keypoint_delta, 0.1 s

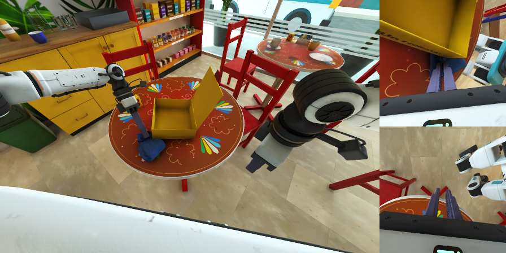R 195 376 147, 0 100 0, -73 0 -68, 17. L -195 458 318, 32 83 -46, 50 -56 -66, 6. Base. Head 9 52. Camera 1254, 0 78 62, 100 0 0

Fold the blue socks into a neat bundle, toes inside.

R500500500 L499506502497500501503496495 E499500
